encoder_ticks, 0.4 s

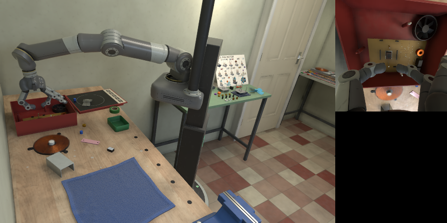R joints -46 72 -40 45 9 92 122, 679 376 974, -6 -7 -100, -65 -76 10, 24, tips 0 -25 158, 30 125 157, 0 23 160, -30 125 157. Torso joints 862. Base. Camera -201 1317 1615, 19 -87 -46, -96 -27 12
1522,2866,1597,2563,2151,3097,3433,24,0,-25,158,30,125,157,0,23,160,-30,125,157,862,0,0,2048

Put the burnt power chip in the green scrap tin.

1529,2914,1611,2553,2181,3043,3457,24,0,-25,158,30,124,157,0,23,161,-30,125,157,862,0,0,2048
